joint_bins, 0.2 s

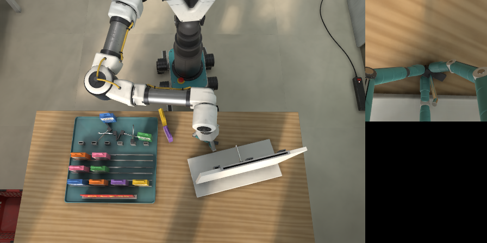R joints 85 27 -85 106 80 -85 3, 585 20 16, 4 14 -99, 25 96 15, 8, tips 0 -9 197, 11 5 199, -10 4 199. Torso joints 269. Base. Camera 833 -122 1139, -30 3 -95, 10 99 0

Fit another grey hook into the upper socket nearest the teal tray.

128 128 128 128 128 128 128 0 128 128 128 127 128 128 129 129 128 128 128 128 128
